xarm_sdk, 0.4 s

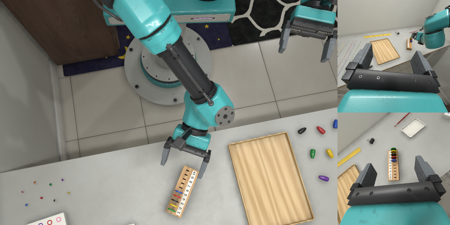R 703 17 155, 82 -29 -50, -37 -93 -6, 94. L 446 322 303, 95 -29 -15, -30 -95 -6, 94. Camera 774 -25 1007, -25 1 -97, 3 100 0
right.set_servo_cartesian([702.7, 17.1, 155.1, -173.5, -60.1, -27.2])
right.set_gripper_position(850)
left.set_servo_cartesian([445.7, 322.5, 303.2, -157.6, -80.9, -39.8])
left.set_gripper_position(850)

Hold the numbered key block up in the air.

right.set_servo_cartesian([693.3, 54.0, 90.2, -179.6, -55.4, -24.1])
left.set_servo_cartesian([445.7, 322.6, 303.2, -157.6, -80.9, -39.8])
